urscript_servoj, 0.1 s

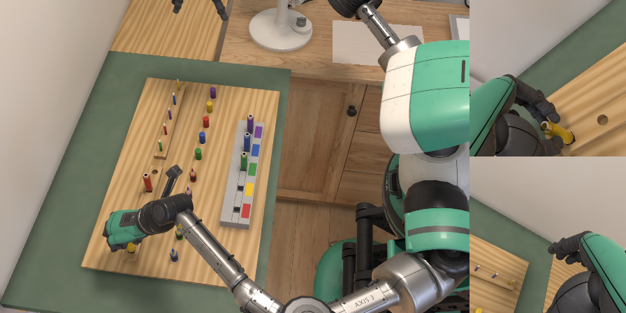R joints 133 46 -80 73 -100 93 -148, 624 -293 340, 0 1 -100, 99 -13 0, 96, tips 15 -12 123, 21 106 124, 4 106 125, -13 107 122, -28 104 102. L joints 108 42 -91 83 62 -61 49, 708 185 78, 9 0 -100, -100 0 -9, 15, tips 15 -31 125, 24 -60 126, 7 -63 125, -10 -40 66, -21 -39 59. Torso joints 151. Base. Camera 387 698 1121, 9 -59 -80, -99 -15 0
servoj([2.3160, 0.8110, -1.4045, 1.2726, -1.7491, 1.6282, -2.5827]) # right
rq_move(0) # right
set_thumb([0.015, -0.012, 0.123]) # right
set_index([0.021, 0.106, 0.124]) # right
set_middle([0.004, 0.106, 0.125]) # right
set_ring([-0.013, 0.107, 0.122]) # right
set_little([-0.028, 0.104, 0.102]) # right
servoj([1.8902, 0.7265, -1.5961, 1.4425, 1.0868, -1.0610, 0.8553]) # left
rq_move(215) # left
set_thumb([0.015, -0.031, 0.125]) # left
set_index([0.024, -0.060, 0.126]) # left
set_middle([0.007, -0.063, 0.125]) # left
set_ring([-0.010, -0.040, 0.066]) # left
set_little([-0.021, -0.039, 0.059]) # left
set_torso([0.151])
set_base([0.000, 0.000, 0.0000])

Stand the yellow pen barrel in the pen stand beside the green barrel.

servoj([1.8898, 0.7275, -1.5965, 1.4441, 1.0860, -1.0612, 0.8560]) # left
rq_move(240) # left
set_thumb([0.015, -0.036, 0.124]) # left
set_index([0.024, -0.053, 0.125]) # left
set_middle([0.007, -0.058, 0.125]) # left
set_base([0.000, 0.000, 0.0002])
